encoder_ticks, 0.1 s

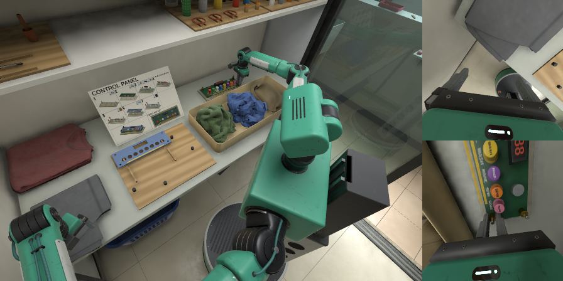R joints 83 88 -90 68 -88 84 -77, 442 -795 890, -1 0 -100, 84 -54 0, 15. L joints 117 64 -113 95 101 -90 28, 584 442 1021, 1 0 -100, 0 -100 0, 110. Torso joints 585. Base. Camera 180 417 1752, 20 -59 -78, -91 -40 6
2992,3053,1026,2827,1048,3001,1169,15,3379,2778,761,3128,3200,1025,2372,110,585,0,0,2048

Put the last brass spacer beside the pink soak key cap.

2989,3053,1025,2826,1050,2996,1169,0,3379,2777,761,3128,3200,1025,2372,110,585,0,0,2048
